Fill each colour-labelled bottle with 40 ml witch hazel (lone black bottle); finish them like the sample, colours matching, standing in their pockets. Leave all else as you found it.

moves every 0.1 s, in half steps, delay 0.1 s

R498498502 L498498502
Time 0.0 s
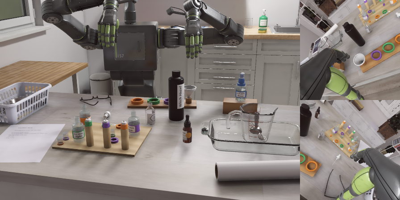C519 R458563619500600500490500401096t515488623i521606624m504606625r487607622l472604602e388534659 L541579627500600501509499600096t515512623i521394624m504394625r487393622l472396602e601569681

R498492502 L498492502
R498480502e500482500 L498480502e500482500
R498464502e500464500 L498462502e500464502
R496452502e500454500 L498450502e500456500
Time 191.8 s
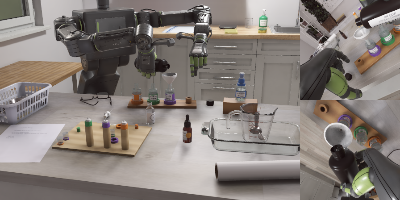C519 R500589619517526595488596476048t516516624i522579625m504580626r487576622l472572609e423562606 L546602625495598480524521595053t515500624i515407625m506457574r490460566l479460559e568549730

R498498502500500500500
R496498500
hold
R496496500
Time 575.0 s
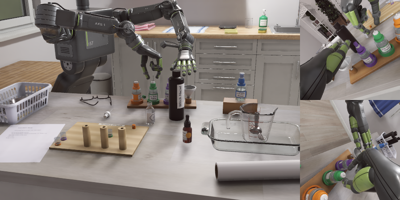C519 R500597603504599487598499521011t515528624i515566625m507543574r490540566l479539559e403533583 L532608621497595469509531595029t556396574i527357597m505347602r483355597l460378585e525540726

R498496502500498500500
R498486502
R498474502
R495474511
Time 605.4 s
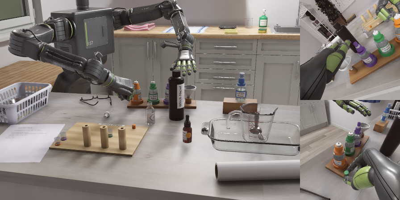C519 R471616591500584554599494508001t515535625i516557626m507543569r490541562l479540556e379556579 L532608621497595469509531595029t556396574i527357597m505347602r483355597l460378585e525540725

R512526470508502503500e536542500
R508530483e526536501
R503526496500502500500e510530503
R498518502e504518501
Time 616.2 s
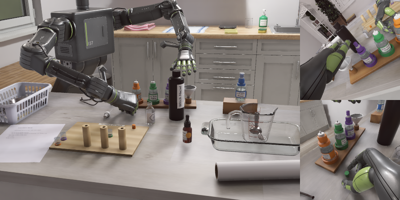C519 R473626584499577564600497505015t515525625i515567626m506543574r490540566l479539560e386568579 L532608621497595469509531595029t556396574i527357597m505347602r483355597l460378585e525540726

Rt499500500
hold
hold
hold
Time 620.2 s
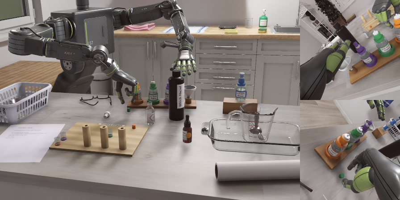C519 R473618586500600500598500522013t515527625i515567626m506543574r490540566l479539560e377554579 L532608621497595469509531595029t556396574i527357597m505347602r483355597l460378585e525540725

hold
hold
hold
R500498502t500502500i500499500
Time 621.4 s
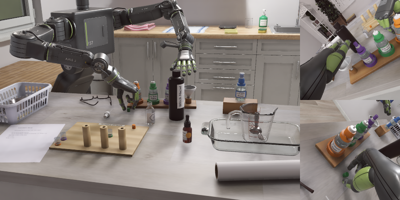C519 R474625586500600501598500522011t515529625i515566626m506543574r490540566l479539560e378557579 L532608621497595469509531595029t556396574i527357597m505347602r483355597l460378585e525540725

hold
hold
hold
hold
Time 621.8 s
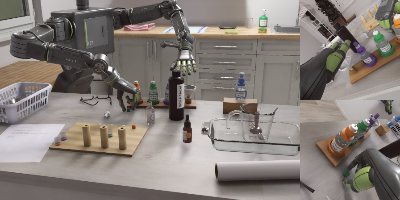C519 R474626586500600500598500522011t515529625i515566626m506543574r490540566l479539560e378557579 L532608621497595469509531595029t556396574i527357597m505347602r483355597l460378585e525540725

hold
hold
hold
hold
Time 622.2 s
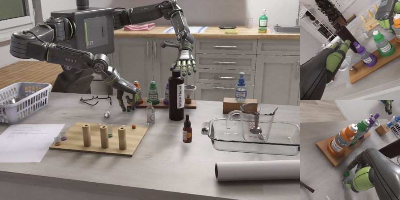C519 R474626586500600500598500522011t515529625i515566626m506543574r490540566l479539560e378557579 L532608621497595469509531595029t556396574i527357597m505347602r483355597l460378585e525540725

hold
Rt500506500i500494500
hold
Rt500506500i500494500
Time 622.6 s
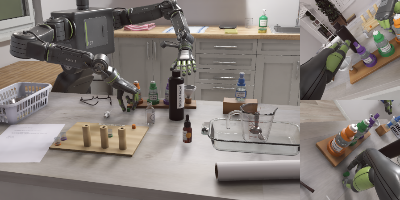C519 R474626586500600500598500522009t515529625i516565626m506543574r490540566l479539560e378557579 L532608621497595469509531595029t556396574i527357597m505347602r483355597l460378585e525540725

Rt500506500i501493500
Rt500506500i501494500
Rt500504499i500496499
Rt500506497i500495497m500500498r500500498l500500498
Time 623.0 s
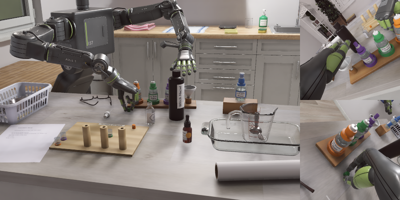C519 R474625586500600500598500522001t515535626i516559627m506543574r490540566l479539560e378557579 L532608621497595469509531595029t556396574i527357597m505347602r483355597l460378585e525540725

Rm501500497r500500497
R500494502i501495498l501500497
R500482504t501505499m500500497r500500497
R503468506
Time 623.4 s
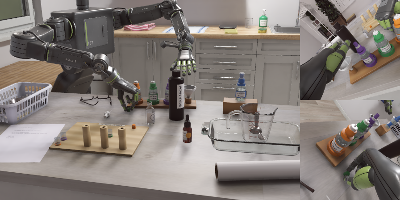C519 R474625586500600500598500522001t515536624i516559625m507543571r491540563l479539557e378557579 L532608621497595469509531595029t556396574i527357597m505347602r483355597l460378585e525540725

R507456507m500500498r499501498l500501499
R516446512
R526438519e524474499
R539434523
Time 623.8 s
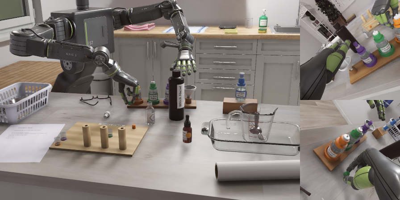C519 R476617587500600500598500522001t515535625i516559626m506544569r490541561l479540556e379555579 L532608621497595469509531595029t556396574i527357597m505347602r483355597l460378585e525540725

R552436532
R559444535
R557452535
R555458536
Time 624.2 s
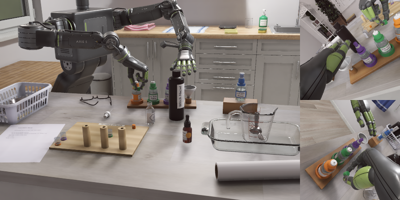C519 R485605592500600501598500522001t515535625i516559626m507544569r490541561l479540556e389549578 L532608621497595469509531595029t556396574i527357597m505347602r483355597l460378585e525540726

R555462536e560478509
R550468532e558478511
R535478522
R518488514
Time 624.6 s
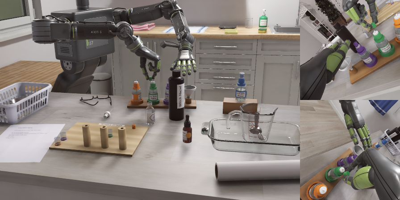C519 R497597599500600501598500522001t515535625i516559626m507544569r490541561l479540556e401544580 L532608621497595469509531595029t556396574i527357597m505347602r483355597l460378585e525540725

R507492507
hold
hold
R498498502
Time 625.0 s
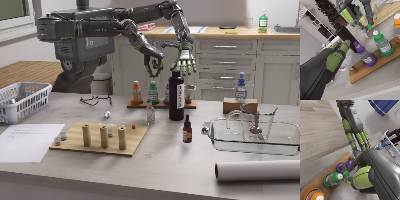C519 R501594601500600501598500522001t515535625i516559626m507544569r490541561l479540556e404544581 L532608621497595469509531595029t556396574i527357597m505347602r483355597l460378585e525540725

hold
hold
hold
hold
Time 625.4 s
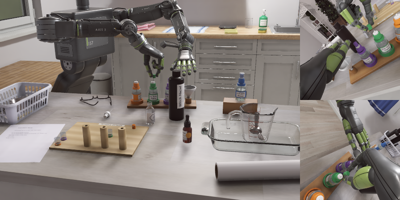C519 R501595601500600501598500522001t515535625i516559626m507544569r490541561l479540556e404544581 L532608621497595469509531595029t556396574i527357597m505347602r483355597l460378585e525540726

Ri500496499
Rt500504499i500497499
Rr500500501
Rt500503499m500500501l500500501
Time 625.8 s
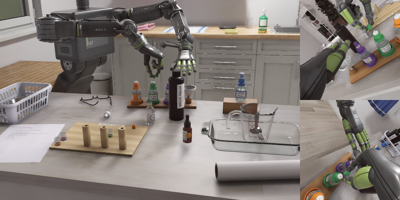C519 R501595601500600501598500522001t515536625i516559626m507544569r490541561l479540556e404544581 L532608621497595469509531595029t556396574i527357597m505347602r483355597l460378585e525540726

hold
Rt501502499m500500502r500500501
Rr500500501
Ri500498499r500500501l501499501
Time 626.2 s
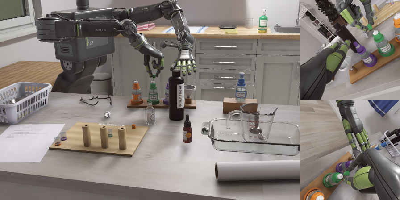C519 R501595601500600501598500522001t515535625i516559626m507543570r490541562l478540556e404544581 L532608621497595469509531595029t556396574i527357597m505347602r483355597l460378585e525540726

Ri500498500r500500501
hold
Rt500503500m500500501
hold
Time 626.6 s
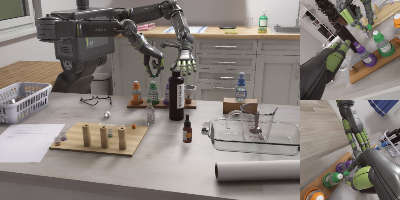C519 R501595601500600501598500522001t516535624i515560626m507544571r490541563l479539557e404544581 L532608621497595469509531595029t556396574i527357597m505347602r483355597l460378585e525540725

hold
hold
hold
hold
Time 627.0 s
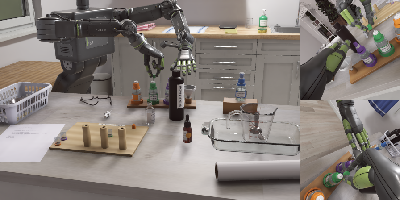C519 R501595601500600501598500522001t516535625i515560626m507544572r490541563l479539557e404544581 L532608621497595469509531595029t556396574i527357597m505347602r483355597l460378585e525540725

hold
hold
hold
hold
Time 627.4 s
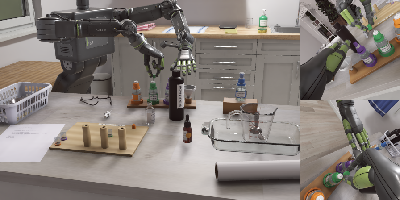C519 R501595601500600501598500522001t516535625i515560626m507544572r490541563l479539557e404544581 L532608621497595469509531595029t556396574i527357597m505347602r483355597l460378585e525540725

hold
hold
Rt499502499r500500501
hold
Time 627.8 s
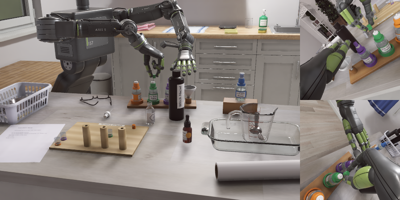C519 R501595601500600501598500522001t516535625i515560626m507544572r490541563l479539557e404544581 L532608621497595469509531595029t556396574i527357597m505347602r483355597l460378585e525540725

hold
hold
hold
hold
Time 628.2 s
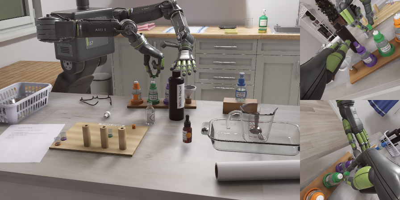C519 R501595601500600501598500522001t515535625i515560626m507544572r490541564l479539558e404544581 L532608621497595469509531595029t556396574i527357597m505347602r483355597l460378585e525540725

hold
hold
hold
hold
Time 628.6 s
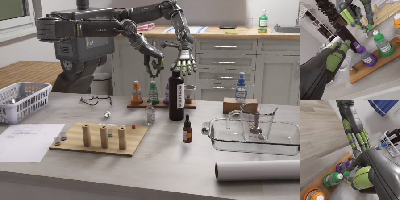C519 R501595601500600501598500522001t515535625i515560626m507544572r490541564l479539558e404544581 L532608621497595469509531595029t556396574i527357597m505347602r483355597l460378585e525540725

hold
hold
hold
hold
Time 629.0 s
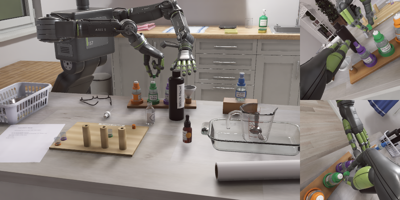C519 R501595601500600501598500522001t515535625i515560626m507544572r490541564l479539558e404544581 L532608621497595469509531595029t556396574i527357597m505347602r483355597l460378585e525540725

hold
hold
hold
hold
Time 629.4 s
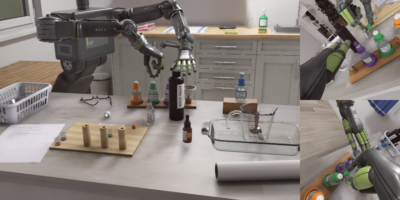C519 R501595601500600501598500522001t515535625i515560626m507544572r490541564l479539558e404544581 L532608621497595469509531595029t556396574i527357597m505347602r483355597l460378585e525540725

hold
hold
hold
hold
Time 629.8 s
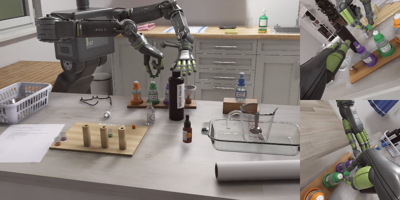C519 R501595601500600501598500522001t515535625i515560626m507544572r490541564l479539558e404544581 L532608621497595469509531595029t556396574i527357597m505347602r483355597l460378585e525540725

hold
hold
hold
hold
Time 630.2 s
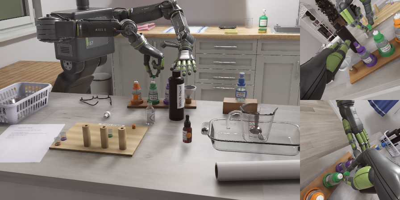C519 R501595601500600501598500522001t515535625i515560626m507544572r490541564l479539558e404544581 L532608621497595469509531595029t556396574i527357597m505347602r483355597l460378585e525540725

hold
R497500504502500498500
R493502505
R491504505501500496500
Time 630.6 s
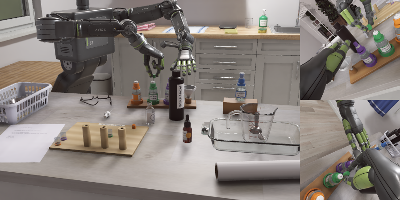C519 R501595601501600501598499522001t515535625i515560626m507544572r490541564l479539558e403544581 L532608621497595469509531595029t556396574i527357597m505347602r483355597l460378585e525540725

R491504505
hold
R498500502
R499502504
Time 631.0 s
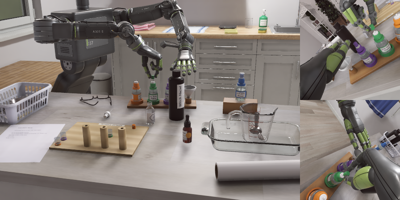C519 R499596601503600502597497522001t515535625i515560626m507544572r490541564l479539558e401545580 L532608621497595469509531595029t556396574i527357597m505347602r483355597l460378585e525540726

R499502504
hold
hold
R498498502
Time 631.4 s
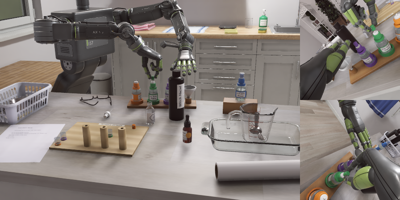C519 R499596602503600502597497522001t515535625i515560626m507544572r490541564l479539558e401545580 L532608621497595469509531595029t556396574i527357597m505347602r483355597l460378585e525540725

hold
hold
hold
hold
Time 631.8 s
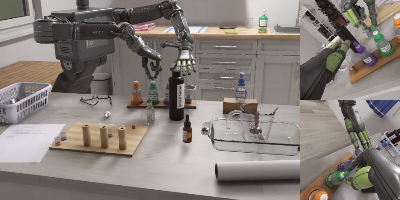C519 R499596602503600502597497522001t515535625i515560626m507544572r490541564l479539558e401545580 L532608621497595469509531595029t556396574i527357597m505347602r483355597l460378585e525540725

hold
hold
hold
hold
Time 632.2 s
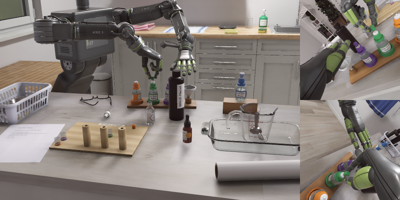C519 R499597602503600502597497522001t515535625i515560626m507544572r490541564l479539558e401545580 L532608621497595469509531595029t556396574i527357597m505347602r483355597l460378585e525540725

hold
hold
hold
hold
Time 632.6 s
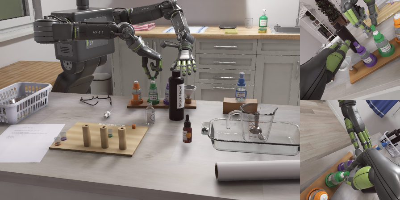C519 R499596602503600502597497522001t515535625i515560626m507544572r490541564l479539558e401545580 L532608621497595469509531595029t556396574i527357597m505347602r483355597l460378585e525540725

hold
hold
hold
hold
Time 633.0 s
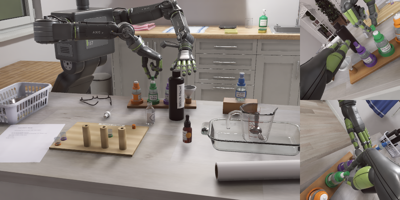C519 R499596602503600502597497522001t515535625i515560626m507544572r490541564l479539558e401545580 L532608621497595469509531595029t556396574i527357597m505347602r483355597l460378585e525540725

hold
hold
hold
hold
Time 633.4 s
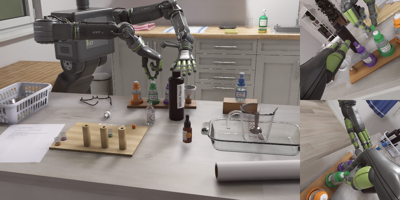C519 R499596602503600502597497522001t515535625i515560626m507544572r490541564l479539558e401545580 L532608621497595469509531595029t556396574i527357597m505347602r483355597l460378585e525540725

hold
hold
hold
hold
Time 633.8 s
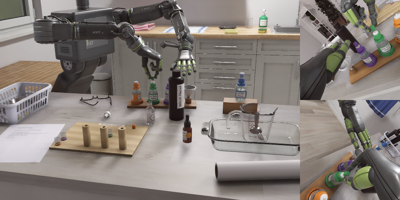C519 R499596602503600502597497522001t515535625i515560626m507544572r490541564l479539558e401545580 L532608621497595469509531595029t556396574i527357597m505347602r483355597l460378585e525540725

hold
hold
hold
hold
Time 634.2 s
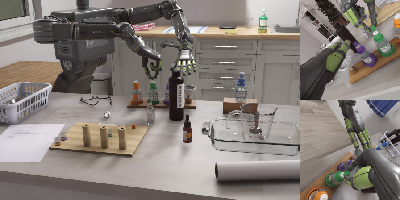C519 R499596602503600502597497522001t515535625i515560626m507544572r490541564l479539558e401545580 L532608621497595469509531595029t556396574i527357597m505347602r483355597l460378585e525540725

hold
hold
hold
hold
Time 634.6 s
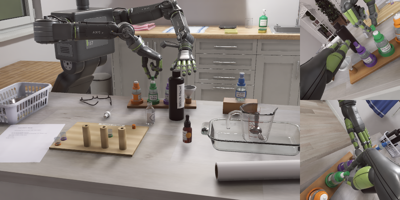C519 R499596602503600502597497522001t515535625i515560626m507544572r490541564l479539558e401545580 L532608621497595469509531595029t556396574i527357597m505347602r483355597l460378585e525540725

hold
hold
hold
hold
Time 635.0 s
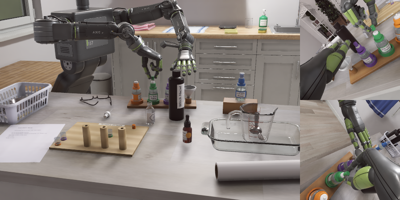C519 R499596602503600502597497522001t515535625i515560626m507544572r490541564l479539558e401545580 L532608621497595469509531595029t556396574i527357597m505347602r483355597l460378585e525540725

hold
hold
hold
hold
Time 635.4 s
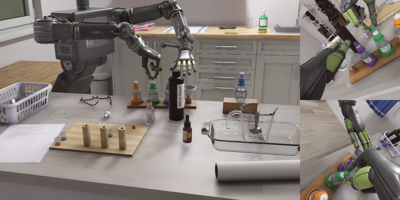C519 R499596602503600502597497522001t515535625i515560626m507544572r490541564l479539558e401545580 L532608621497595469509531595029t556396574i527357597m505347602r483355597l460378585e525540725

hold
hold
hold
hold
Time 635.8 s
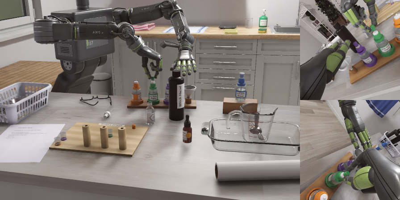C519 R499596602503600502597497522001t515535625i515560626m507544572r490541564l479539558e401545580 L532608621497595469509531595029t556396574i527357597m505347602r483355597l460378585e525540725

hold
hold
hold
hold
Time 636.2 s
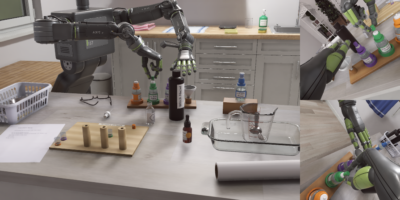C519 R499596602503600502597497522001t515535625i515560626m507544572r490541564l479539558e401545580 L532608621497595469509531595029t556396574i527357597m505347602r483355597l460378585e525540725

hold
hold
hold
hold
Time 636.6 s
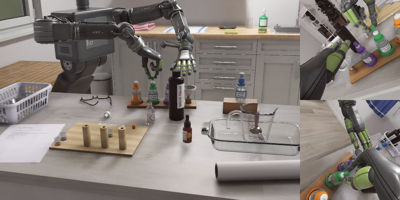C519 R499596602503600502597497522001t515535625i515560626m507544572r490541564l479539558e401545580 L532608621497595469509531595029t556396574i527357597m505347602r483355597l460378585e525540725

hold
hold
hold
hold
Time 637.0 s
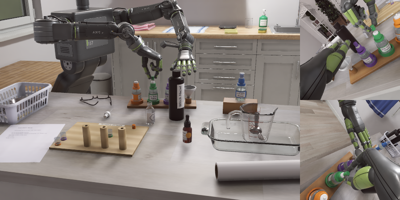C519 R499596602503600502597497522001t515535625i515560626m507544572r490541564l479539558e401545580 L532608621497595469509531595029t556396574i527357597m505347602r483355597l460378585e525540725

hold
hold
hold
hold
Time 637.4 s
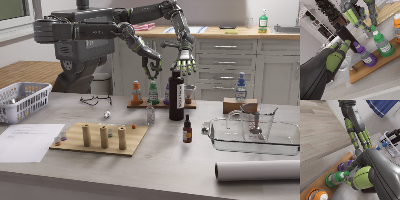C519 R499596602503600502597497522001t515535625i515560626m507544572r490541564l479539558e401545580 L532608621497595469509531595029t556396574i527357597m505347602r483355597l460378585e525540725

hold
hold
hold
hold
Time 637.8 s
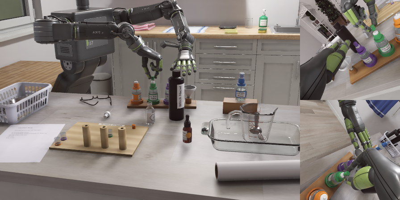C519 R499596602503600502597497522001t515535625i515560626m507544572r490541564l479539558e401545580 L532608621497595469509531595029t556396574i527357597m505347602r483355597l460378585e525540725

hold
hold
hold
hold
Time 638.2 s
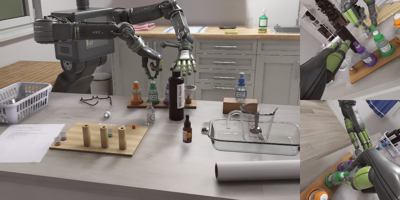C519 R499596602503600502597497522001t515535625i515560626m507544572r490541564l479539558e401545580 L532608621497595469509531595029t556396574i527357597m505347602r483355597l460378585e525540725

hold
hold
hold
hold
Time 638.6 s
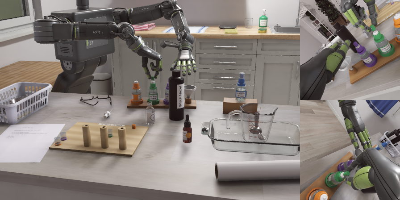C519 R499596602503600502597497522001t515535625i515560626m507544572r490541564l479539558e401545580 L532608621497595469509531595029t556396574i527357597m505347602r483355597l460378585e525540725

hold
hold
hold
hold
